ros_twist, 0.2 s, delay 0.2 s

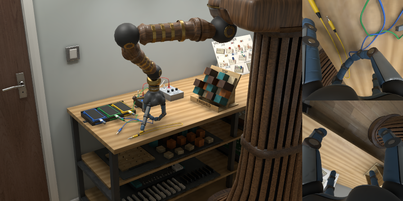R 411 -496 283, 0 0 -100, 0 100 0, 195, tips 0 -110 179, 109 0 179, 0 109 179, -109 0 179. L 360 469 38, 0 0 -100, 76 65 0, 0, tips 0 9 165, 135 0 167, 0 -9 165, -127 0 171. Base. Camera -1331 1165 938, 85 -34 -39, -38 -93 -1

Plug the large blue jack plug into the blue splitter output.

right_twist: {linear: {x: 0.000, y: 0.000, z: 0.000}, angular: {x: 0.00, y: 0.00, z: 0.00}}
right_gripper: {position: 0.195}
right_thumb: {thumb_x: 0.000, thumb_y: 0.000, thumb_z: 0.000}
right_index: {index_x: 0.000, index_y: 0.000, index_z: 0.000}
right_middle: {middle_x: 0.000, middle_y: 0.000, middle_z: 0.000}
right_ring: {ring_x: 0.000, ring_y: 0.000, ring_z: 0.000}
left_twist: {linear: {x: -0.001, y: -0.004, z: 0.003}, angular: {x: 0.00, y: 0.00, z: 0.00}}
left_gripper: {position: 0.000}
left_thumb: {thumb_x: 0.000, thumb_y: 0.000, thumb_z: 0.000}
left_index: {index_x: 0.000, index_y: 0.000, index_z: 0.000}
left_middle: {middle_x: 0.000, middle_y: 0.000, middle_z: 0.000}
left_ring: {ring_x: 0.000, ring_y: 0.000, ring_z: 0.000}
cmd_vel: {linear: {x: 0.000, y: 0.000}, angular: {z: 0.00}}
